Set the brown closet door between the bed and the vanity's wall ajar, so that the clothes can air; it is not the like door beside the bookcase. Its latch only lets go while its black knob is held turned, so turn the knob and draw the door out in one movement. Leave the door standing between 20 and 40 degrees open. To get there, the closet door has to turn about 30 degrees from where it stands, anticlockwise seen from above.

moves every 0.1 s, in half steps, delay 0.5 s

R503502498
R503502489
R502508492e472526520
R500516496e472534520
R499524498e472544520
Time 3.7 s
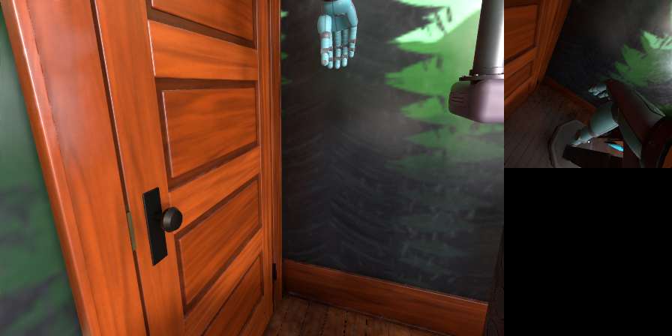C516 R546484425500600501540500592096t515488623i521606624m504606625r487607622l472604602e621396408

R500532496e474552519
R502540495e474560519
R502548495e472568520
R502554495e472572520
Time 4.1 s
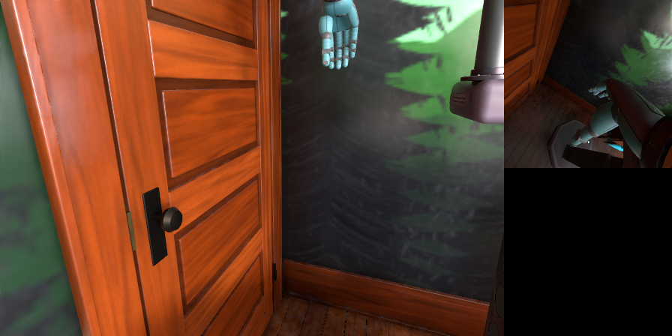C516 R547485425500600500540500591096t515488623i521606624m504606625r487607622l472604602e621396408

R502562495e470574521
R502562495e470574521
R502560495e470574521
R502554495e472572520
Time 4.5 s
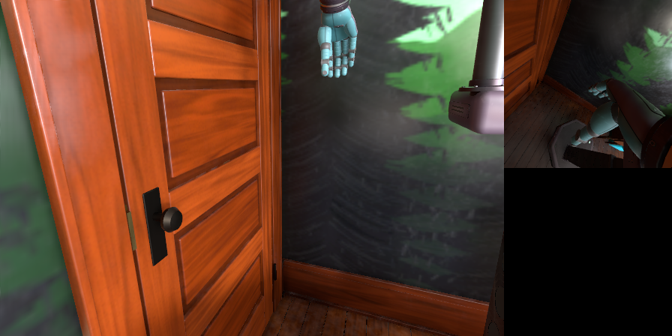C516 R546491425500600500540500592096t515488623i521606624m504606625r487607622l472604602e621401408

R501552493e474570519
R502552495e474570519
R502550495e476570518
R502552495e476572518
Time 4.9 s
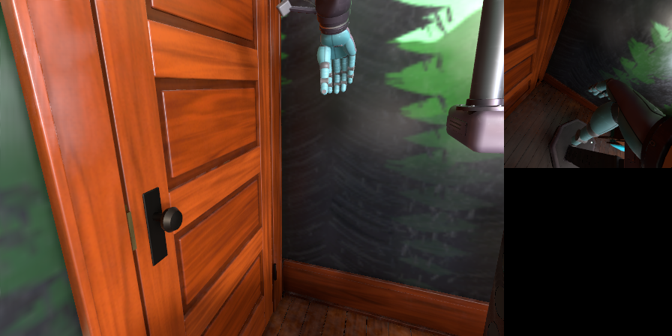C516 R546501425500600500540500592096t515488623i521606624m504606625r487607622l472604602e621410408

R502554495e476572518
R502556495e474572519
R502554495e474572519
R502552495e476572518
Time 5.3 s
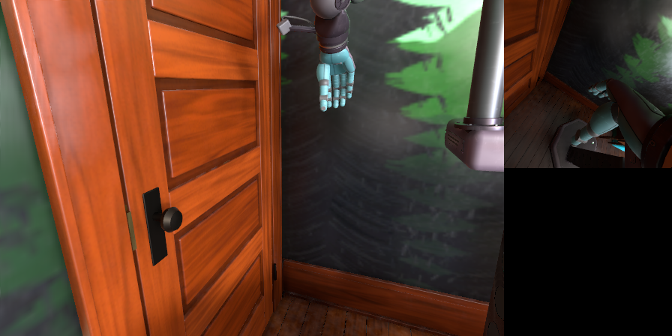C516 R546510425500600500540500592096t515488623i521606624m504606625r487607622l472604602e620419408

R502554495e476572518
R502554495e476572518
R502556495e473572517
R500554496e476572518
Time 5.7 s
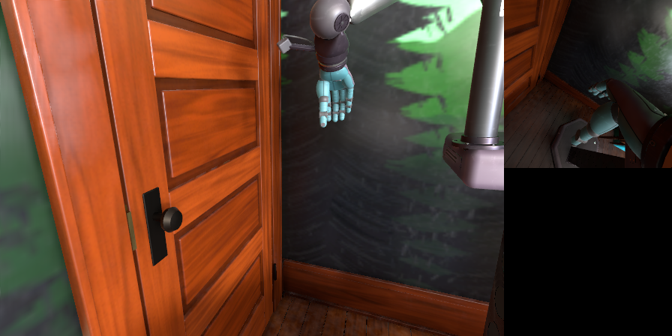C516 R546519425500600500540500592096t515488623i521606624m504606625r487607622l472604602e620428408

R500552496e476572518
R502554495e476572518
R502554495e477570517
R502554495e476570515
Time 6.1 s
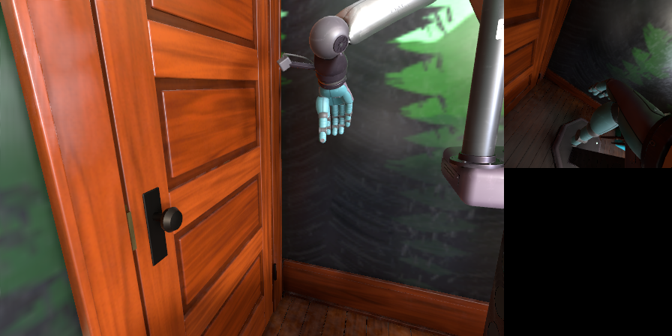C516 R546528425500600500540500591096t515488623i521606624m504606625r487607622l472604602e620438409

R502554495e476570515
R502552495e477570517
R502554495e476570518
R501552497e477568517
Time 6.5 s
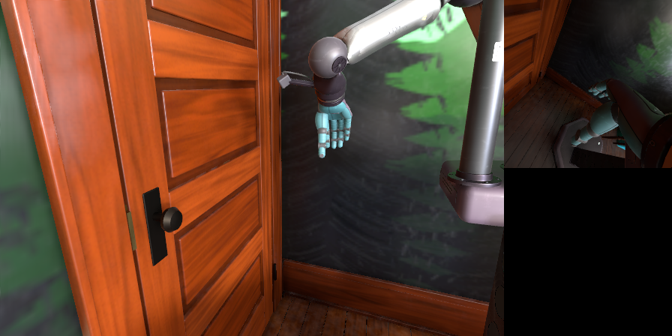C516 R546538425500600500540500591096t515488623i521606624m504606625r487607622l472604602e620447409

R501554497e477568517
R503550496e477568517
R502550495e477568517
R502550495e477568517
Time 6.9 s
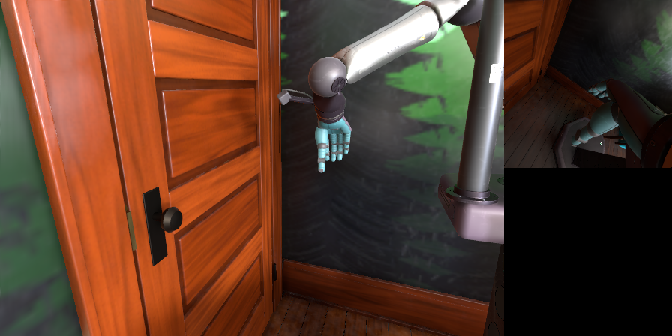C516 R546547425500600500540500592096t515488623i521606624m504606625r487607622l472604602e620456408

R502554495e476568515
R502554495e476568515
R500552496e479568516
R501552497e479568516
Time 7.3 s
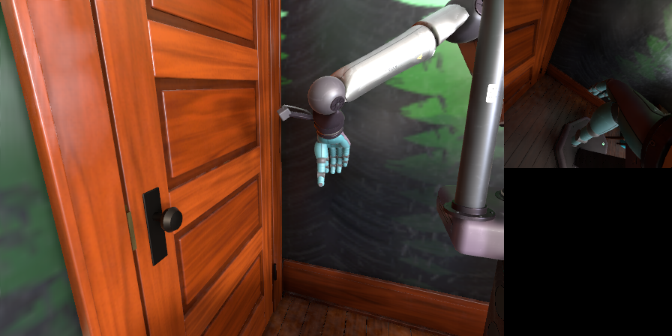C516 R546555425500600500540500592096t515488623i521606624m504606625r487607622l472604602e620465409

R501552497e479568516
R503552496e479568516
R502552495e479568516
R502548495e481568515
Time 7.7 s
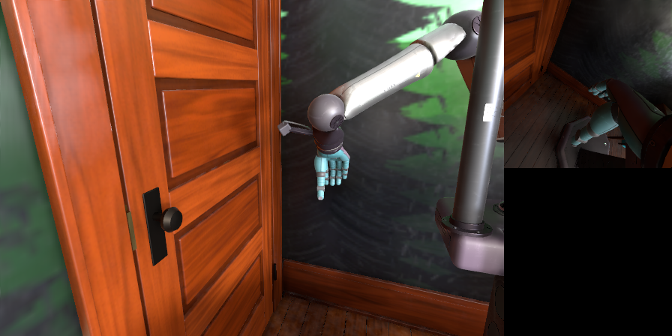C516 R546564425500600500540500592096t515488623i521606624m504606625r487607622l472604602e620474409

R501544497e483566514
R501536497e483560514
R501528497e483548514
R502518495e481536515
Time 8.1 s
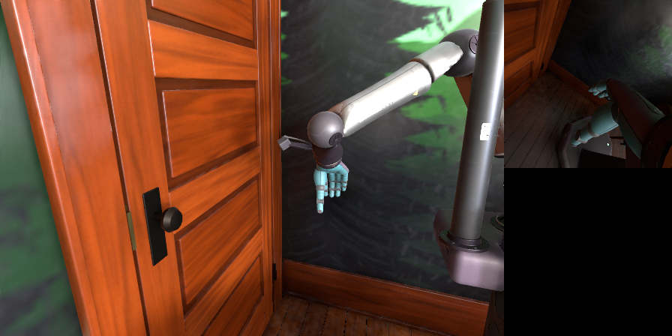C516 R546573425500600500540500592096t515488623i521606624m504606625r487607622l472604602e620483409

R502512495
hold
hold
hold
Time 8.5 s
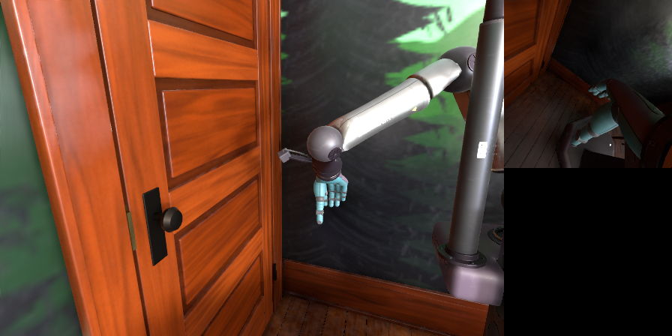C516 R546580425500600500540500592096t515488623i521606624m504606625r487607622l472604602e620491409

hold
R490508506503492505500t500510501i500490501m500489500r500489500l500492504
R474516519505482509500t500505502i500497501m500498500r500494500l500496502
R445528537511462519500t500520503i500490502m500493500r500493500l500495503
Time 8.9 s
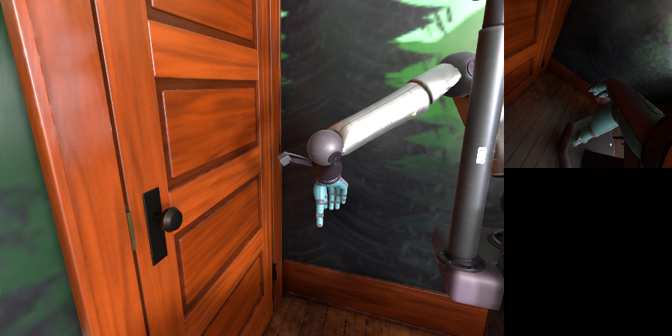C516 R546582425500600500540500592096t515488623i521606624m504606625r487607622l472604602e620494409

R418536550513444527500t500503501i500498500m500499500r500496500
R397532546514428533500t500517501i500491501m500494500l500497501
R389520532515420535500t500496498i500501499l500499500
R393502509514416533500t500504500i500498500l501500500e490512528
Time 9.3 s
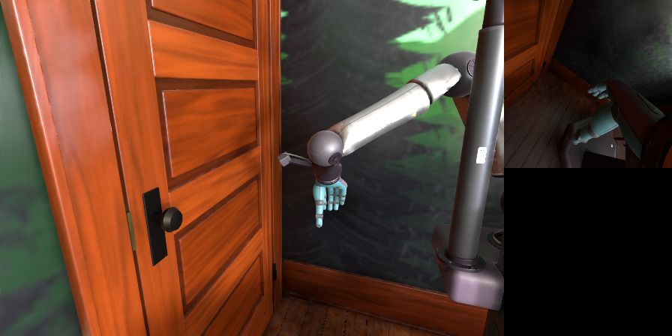C516 R545582426498600501538500592091t515494624i521599626m504600625r488600622l472600605e620494409

R398488490516414532500t501520498i500488500m500492499e491512525
R407474472516412530500t500494499i500501499m500500499e493510524
R412466457518412529500m500502500e491512525
R425458443521412525500
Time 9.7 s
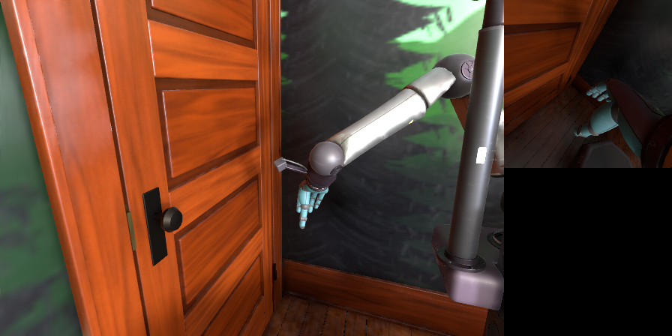C516 R530588434482598504506497600072t515507626i521593627m504596625r487595622l472596606e620495411

R434454434524414523500
R446450427527416524500
R453448423530416522500
R464448422534416520500
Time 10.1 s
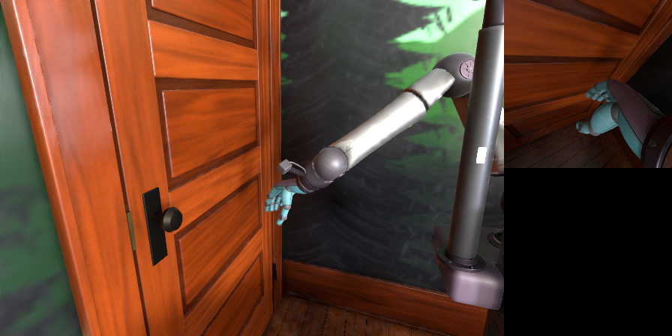C516 R512585433464593499458485590067t515509626i521590626m504593625r487595622l473597606e622494413

R471446422537418518500
R474444425543420520500
R478444428546422520500
R477446433550426520500
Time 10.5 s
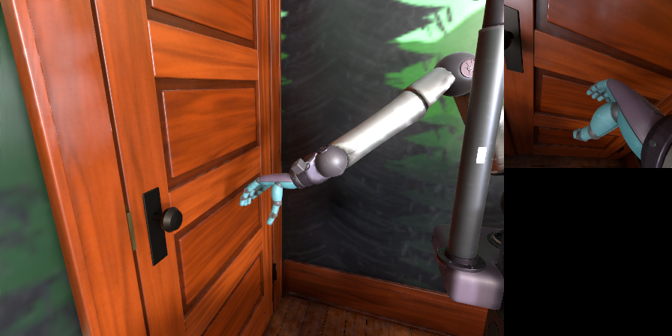C516 R499577422454588491424465555081t515499624i521595625m504595625r487595622l473597606e623494415

R474450437553428521500
R467454441557432521500
R457456444560436522500e434564525
R436460442565440523500e414562493
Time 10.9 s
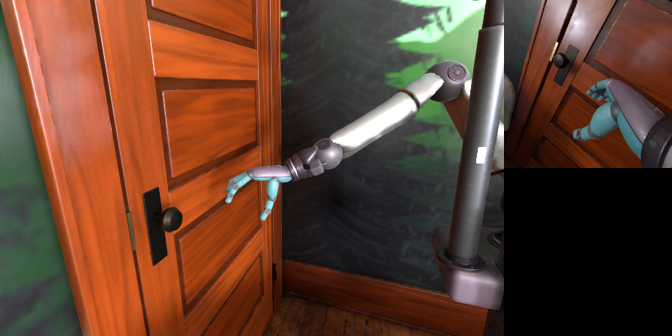C516 R494568409450586488413450503081t515499624i521595625m504595625r487595622l473597606e625497426

R419464437567446522500e396566466
R409474434561458519500
R411484435550470516500
R433492446534482511500
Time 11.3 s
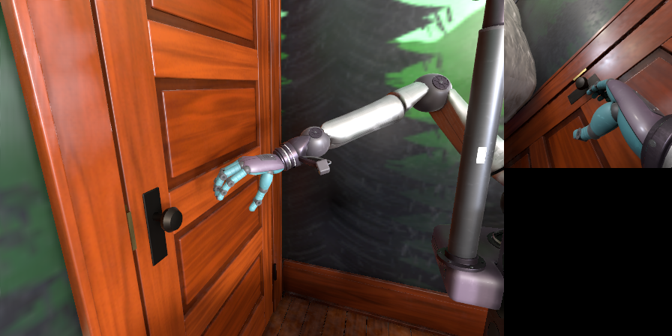C516 R489559399445583494429449452081t515499624i521595625m504595625r487595622l473597606e621504435

R457496460520490507500
R482496476
R495498487504500503500
hold
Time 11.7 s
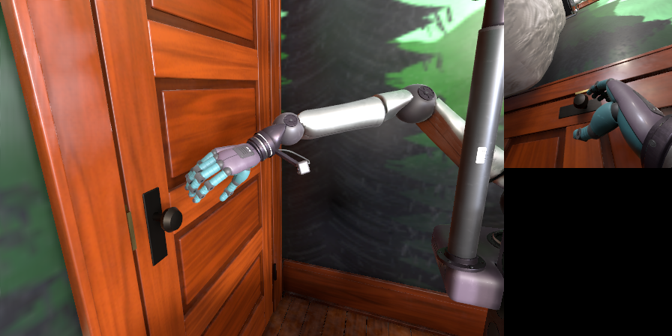C516 R474553390435576506454467417081t515499624i521595625m504595625r487595622l473597606e609510429

hold
hold
R493516488t500506500i500493500m500494500r500494500l500498501
R480530481t500512500i500487500m500488500r500488500l500493503
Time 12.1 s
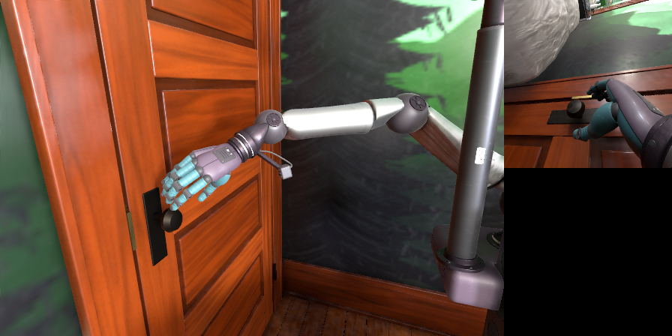C516 R466552384432573511461476411081t515499624i521595625m504595625r487595622l473597606e599515420

R470546478t500511500i500487500m500488500r500488500l500492503
R462552480499498503500t500511500i500487500m500488500r500488500l500489502
R463552486t500510500i500488500m500488500r500488500l500488500
R468546492t500510500i500494500m500489500r500489500l500490500
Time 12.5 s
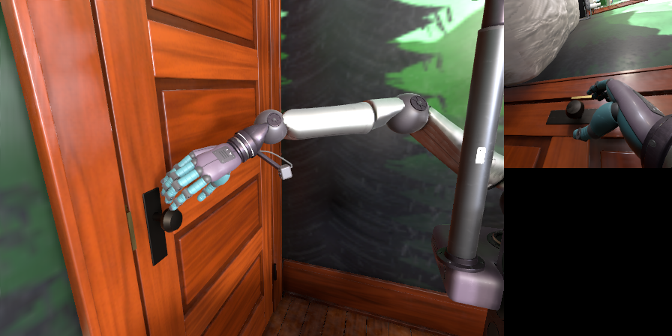C516 R465552384432572511460476411080t515499624i521595625m504594625r488595622l473597606e599515419

R477534496500500500500t500501500i500495500m500499500r500495500l500491500
R483524498t499508499m500499499r500497500l500493500
R491514496t501522496i499488498m500494498
Rt503535489i499482495m500491497
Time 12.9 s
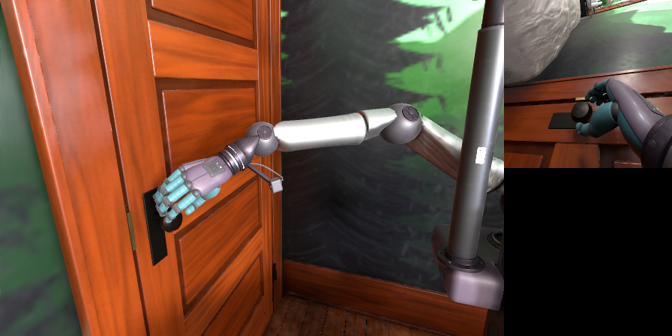C516 R459560381431572511461476411050t515513625i521577625m504579625r488579622l473584610e594521417

R508498493t503534488i500483494m500491497
Rt503531489i500480494m501490498r500496500l500496500
Rt502525492i499481495m500494500r500493500l500493500
Rt502525492i498481495m500496500
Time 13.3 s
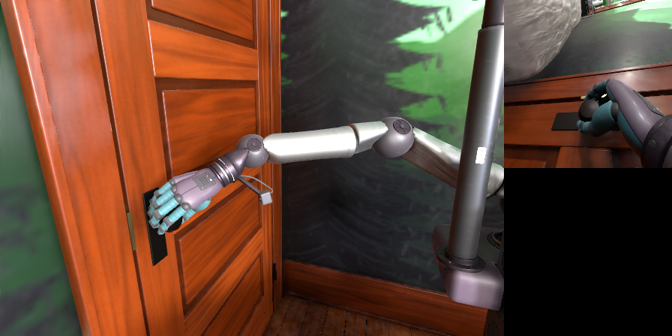C516 R454565382432572510461476411040t515518624i521571625m504574625r488571622l473573609e589529415

R507492487t502530489i498479493m500497499
R506492490498500501500t502532488i499478493
R505490488491500505500r500494498
R505490488482500508500m500497499
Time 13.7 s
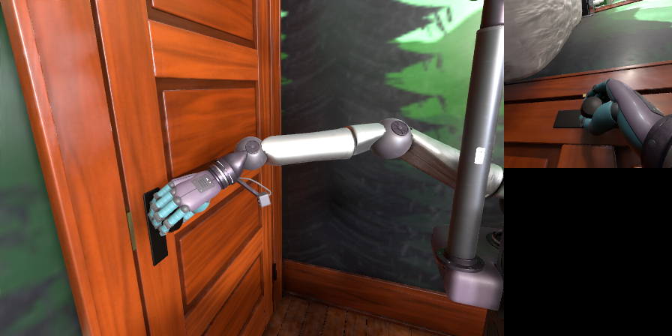C516 R454567383432572511461476411022t516528622i522567624m504563622r488568622l473569609e588530415

R505492488471500514500
R505492488461500517500r501497499
R503492489456500520500
R503492489454500521500
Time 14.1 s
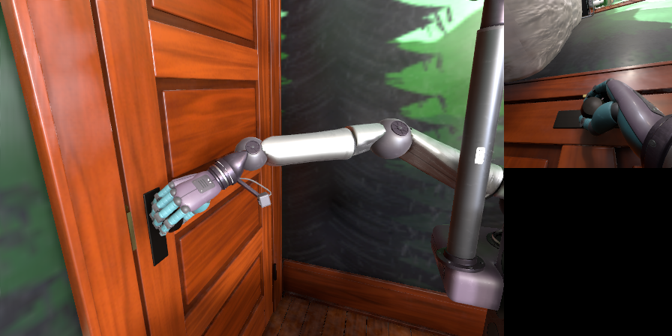C516 R454567383431572510461476411023t516527623i521566624m504562623r487564622l473565609e588530415

R504490491454500521500i499480493m501497498r500496499
R504490491453500522500
R504490491452500520500
R504490491452500520500
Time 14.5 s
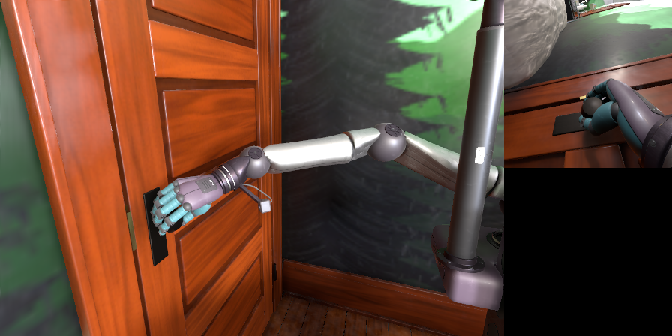C516 R454566382426567498464458417022t515526623i522566624m504562623r487563622l473565609e589533423

R505490493454500521500
R507490492456500520500
R511490491463500516500t505531488i497483494m500496498
R517490490470498512500
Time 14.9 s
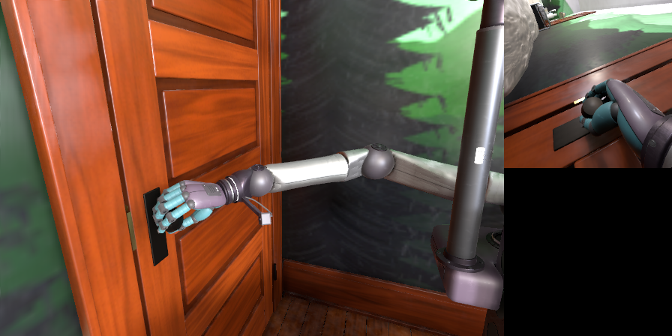C516 R453566381419555482470434431020t514527622i523564624m504561622r487563622l473565609e589549435

R529490486482496508500
R543490483491494505500
R560490480497492502500t508530488r501495498
R574490477497490499500
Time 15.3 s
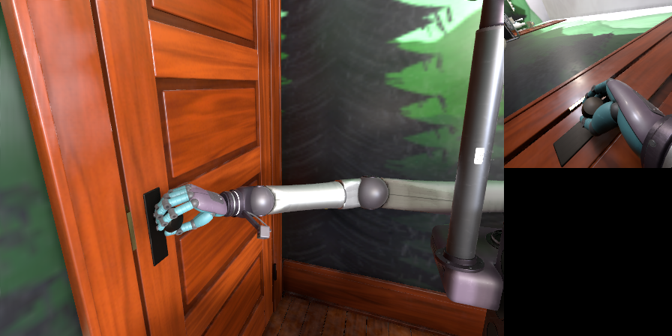C516 R453565380413540470479416451020t514528622i523563624m504562622r487563622l473565609e588572438

R589490471497486499500
R601492472499484498500
R610492471499484498500
R613492474499484498500
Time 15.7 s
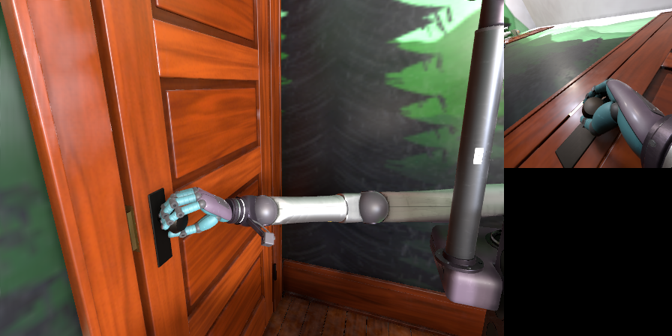C516 R457565378412532464484410459020t513527622i522563624m504562622r487563622l473565609e589584438

R613492476499484498500t504532488i498484495m500498500
R612494479499482498500
R612494484499482498500
R613494485498482497500
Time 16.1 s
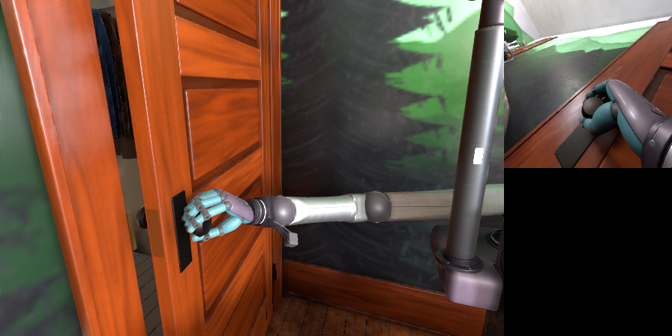C516 R471565373416532457488410458020t515527622i522563624m504561622r488562621l473565609e595588446

R613494490498482497500
R612494493501484497500e558482550
R612494495501484497500e562480550
R613494497501484497500e567480550
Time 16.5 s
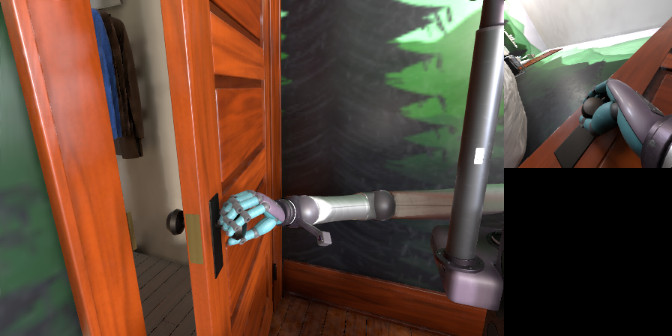C516 R490565369420531449493410457021t515527622i522564624m504561623r488562621l473565609e604590455

R612494500499482498500
R611494502498482497500
R606494505500484496500
R598494507501484497500
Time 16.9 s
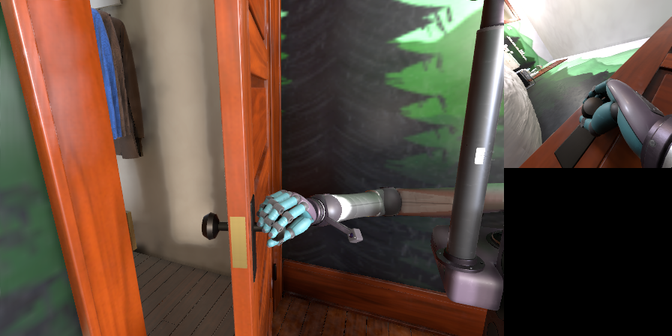C516 R510565366426531441497410456021t515527622i522564624m504561623r488562621l473565609e613591462

R582496507501488497500
R566496507501490497500
R546496504501494497500
R530496504501496497500
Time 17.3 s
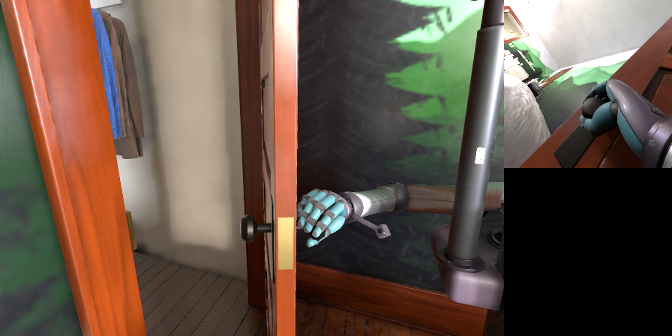C516 R529565366432531433502410457021t515527622i522564624m504561623r488562621l473565609e624590470

R514496501
hold
R502496499500500496500
hold
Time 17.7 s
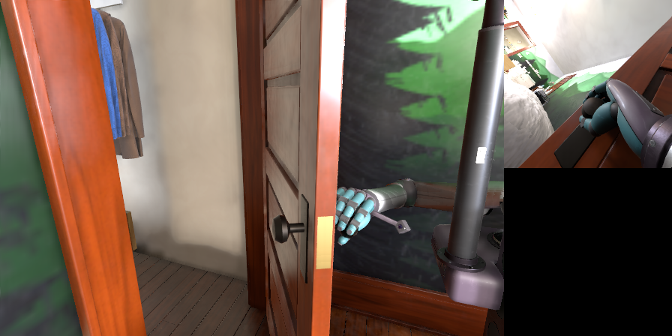C516 R543565367437531429505410456020t515527622i522564624m504561623r488562621l473565609e634589474

hold
R503500498500500500500
hold
hold
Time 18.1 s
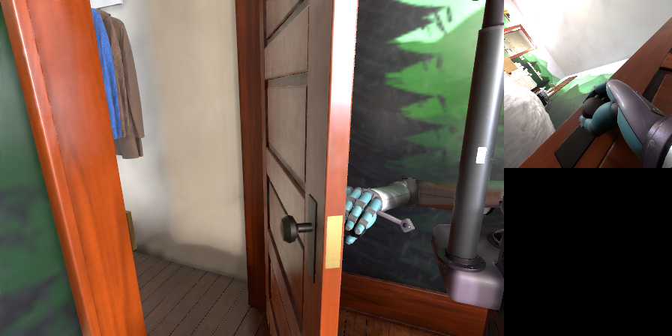C516 R546565367439531428506410456020t515527622i522564624m504561623r488562621l473565609e637588475

hold
R503502498500500500500
hold
hold
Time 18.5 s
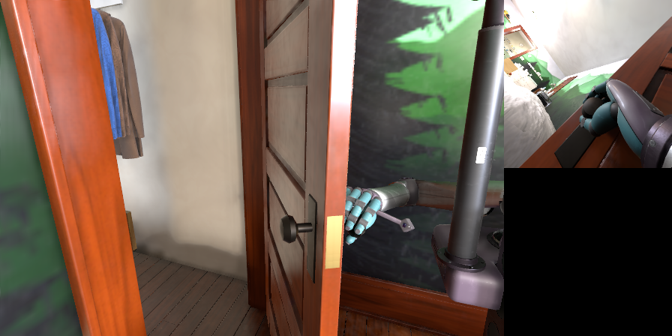C516 R546565367439531427506410457020t514527622i521564624m504561623r488562621l473565609e637588475

R501500497
hold
R503502496500500500500
hold
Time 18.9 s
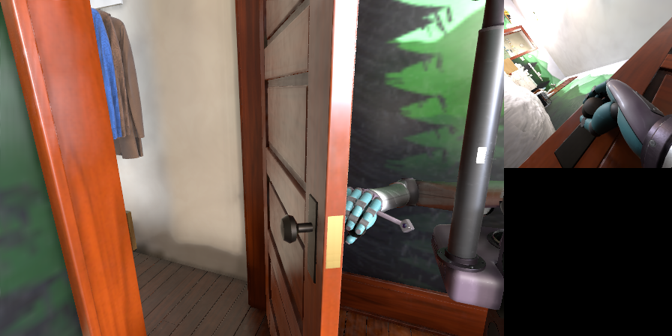C516 R546565367439531427507410457020t514528622i521564624m504561623r488562621l473565609e637588475

Ri499482494m500496499
hold
R501500497t505526491i499484495
Rt502510498i499494498m500498499r500498499
